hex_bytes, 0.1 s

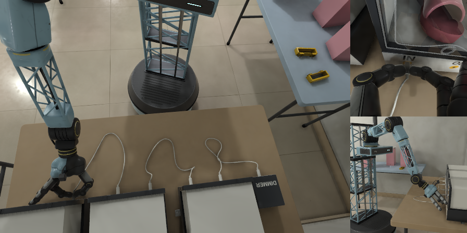R -342 836 -6, 1 60 -80, -99 -13 -11, 5, tips 0 -18 158, 30 123 158, 0 11 160, -30 122 160. Camera 883, 7 92 38, 100 -7 0

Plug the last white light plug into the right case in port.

7FA8047FB800800800FFF8007D781F80080080080083F83A8007F380C
